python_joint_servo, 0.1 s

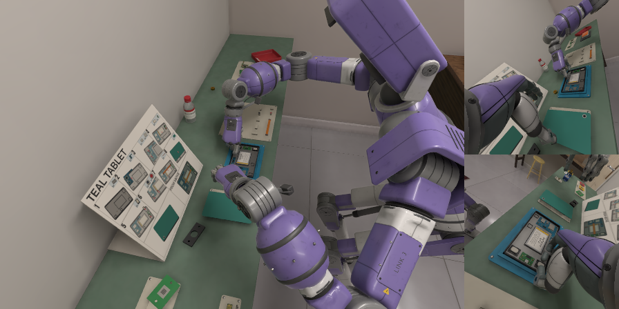R joints 111 35 -79 88 94 -74 -39, 538 -83 7, -5 -22 -97, 1 98 -22, 5, tips 18 32 106, 19 58 107, 7 45 63, -10 43 55. L joints 60 56 -7 123 83 -72 -12, 494 199 123, 16 -19 -97, -62 74 -25, 83, tips 15 3 124, 21 -96 125, 4 -96 125, -12 -96 122. Torso joints 253. Base. Camera 385 618 714, 17 -67 -72, -97 -22 -2
right.servo_j([1.931, 0.613, -1.375, 1.531, 1.640, -1.285, -0.683])
right.gripper.move(0.005)
right.move_thumb(0.018, 0.032, 0.106)
right.move_index(0.019, 0.058, 0.107)
right.move_middle(0.007, 0.045, 0.063)
right.move_ring(-0.010, 0.043, 0.055)
left.servo_j([1.056, 0.977, -0.120, 2.139, 1.443, -1.259, -0.206])
left.gripper.move(0.083)
left.move_thumb(0.015, 0.003, 0.124)
left.move_index(0.021, -0.096, 0.125)
left.move_middle(0.004, -0.096, 0.125)
left.move_ring(-0.012, -0.096, 0.122)
torso.move(0.253)
base.move(0.000, 0.000, 0.000)

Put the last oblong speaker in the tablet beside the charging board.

right.servo_j([1.931, 0.612, -1.376, 1.530, 1.639, -1.286, -0.682])
right.gripper.move(0.009)
right.move_thumb(0.018, 0.031, 0.106)
right.move_index(0.018, 0.063, 0.108)
right.move_ring(-0.010, 0.044, 0.055)
left.gripper.move(0.084)
left.move_ring(-0.013, -0.097, 0.122)
